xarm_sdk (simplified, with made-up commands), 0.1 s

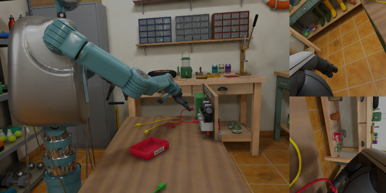R 663 -29 53, 60 -28 -75, 38 93 -4, 6, tips 16 32 124, 16 60 126, 7 45 62. L 341 284 87, -11 0 -99, -99 0 11, 96, tips 15 12 123, 21 -106 124, 4 -106 125. Base. Camera 96 -1102 371, 29 94 -20, 95 -30 -6
right.set_servo_cartesian([663.4, -28.6, 52.7, -176.9, 41.1, 160.0])
right.set_gripper_position(49)
right.move_thumb(16.4, 31.8, 124.0)
right.move_index(15.6, 59.8, 125.7)
right.move_middle(6.9, 45.0, 62.2)
left.set_servo_cartesian([341.1, 284.4, 86.6, 173.9, -0.1, -90.0])
left.set_gripper_position(850)
left.move_thumb(15.1, 12.0, 123.1)
left.move_index(21.2, -105.7, 124.2)
left.move_middle(4.1, -106.2, 125.3)
base.move(0.0, 0.0, 0.0)

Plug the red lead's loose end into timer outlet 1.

right.set_servo_cartesian([656.8, -25.7, 50.5, -178.9, 40.1, 159.2])
right.set_gripper_position(74)
right.move_thumb(16.5, 30.1, 124.0)
right.move_index(14.7, 61.9, 125.7)
right.move_middle(6.9, 45.0, 64.2)
left.set_servo_cartesian([341.1, 284.5, 86.6, 173.9, -0.1, -90.0])
base.move(-0.1, 0.1, 0.0)
